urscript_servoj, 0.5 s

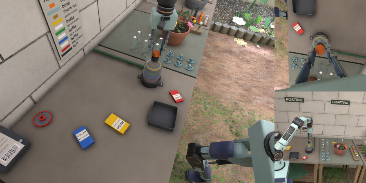R joints 52 45 32 72 -23 70 -129, 531 -326 209, 0 0 -100, 94 34 0, 37. Torso joints 312. Base. Camera 468 301 666, 13 -62 -78, -95 -30 8
servoj([0.9016, 0.7835, 0.5610, 1.2543, -0.4080, 1.2177, -2.2553])
rq_move(187)
set_torso([0.312])
set_base([0.000, 0.000, 0.0000])

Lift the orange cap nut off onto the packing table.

servoj([0.8181, 0.7550, 0.4184, 1.2467, -0.3019, 1.2078, -1.6792])
rq_move(167)
